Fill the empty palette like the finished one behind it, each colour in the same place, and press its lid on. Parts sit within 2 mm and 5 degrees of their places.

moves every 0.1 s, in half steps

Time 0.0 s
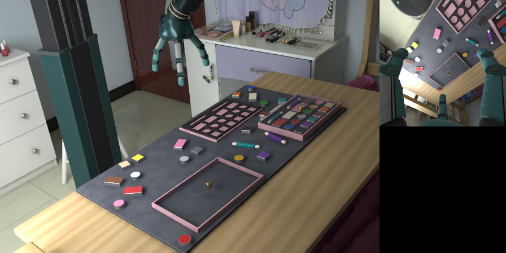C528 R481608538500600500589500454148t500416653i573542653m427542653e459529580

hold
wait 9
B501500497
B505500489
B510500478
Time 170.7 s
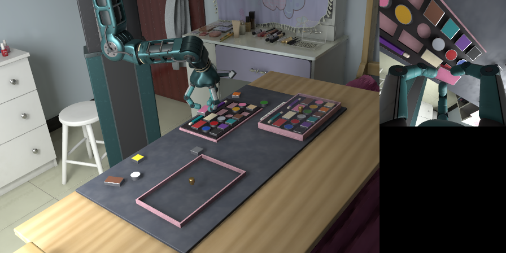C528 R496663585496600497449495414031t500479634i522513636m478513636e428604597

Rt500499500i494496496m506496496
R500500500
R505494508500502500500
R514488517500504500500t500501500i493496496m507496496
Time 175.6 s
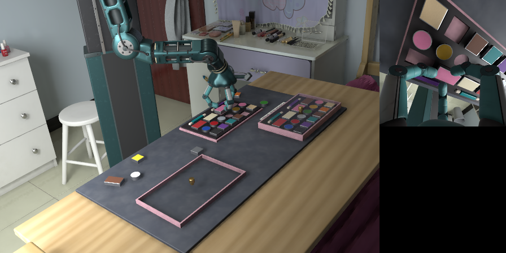C528 R511674605498600495435495424031t500479634i522513636m478513636e436603597

R500498500t500499501i494497497m506497497
R500496500
R500498500
R500502500t500501499i493496496m507496496
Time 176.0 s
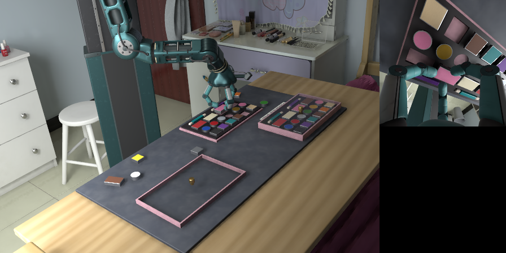C528 R511674605498600495435495424032t500478635i522513636m478513636e436603597

R500502500502500499500i492495495m508495495
Rt500502499
hold
hold
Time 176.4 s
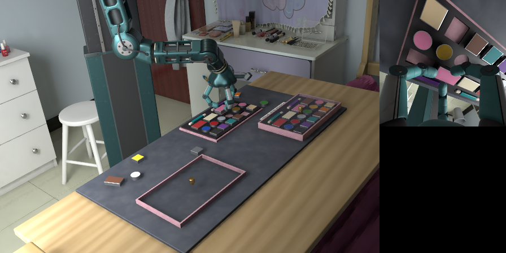C528 R511674605498600496435496424031t500479634i522513636m478513636e436603597

R500496500t500500499i493496496m507496496
R500488500t500499500i494497497m506497497
R498492501
R497504499
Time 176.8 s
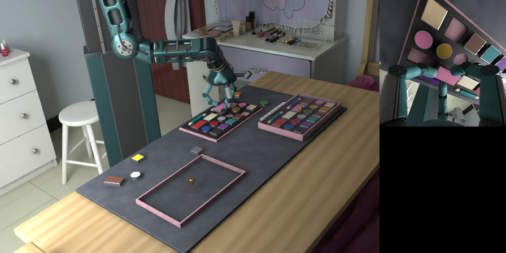C528 R511673605498600496435495424032t500478634i522513636m478513636e436603597

R499508498t500501500i493496496m507496496
R500506500t500502499i492495495m508495495
hold
hold
R500498500t500501500i493496496m507496496
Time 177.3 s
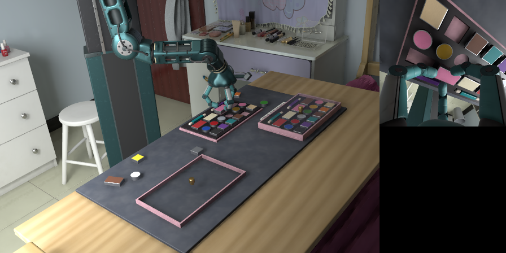C528 R511674605498600496435495424031t500479634i522513636m478513636e436603597

Rt500499501i494497497m506497497
R500500500
R500502500
Rt500501499i493496496m507496496
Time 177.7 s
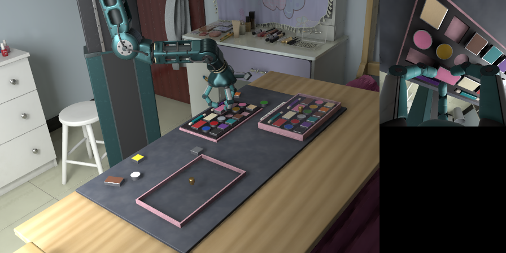C528 R511674605498600496435495424032t500478635i522513636m478513636e436603597

Rt500502499i492495495m508495495
Rt500502499
hold
Rt500501500i492496496
R500494500t500499500i494497497m506497497
R500488500
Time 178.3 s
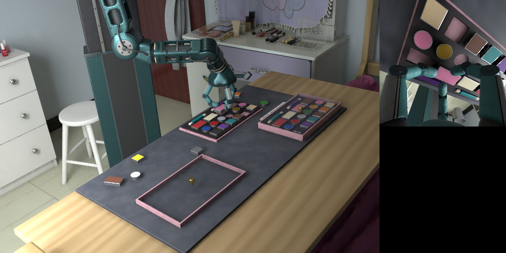C528 R511673605498600496435496424031t500479634i522513636m478513636e436603597

R500494500
R499504498t500501500i493496496m507496496
R500508500502502499500i492496496
R500506500t500502499i491495495m509495495
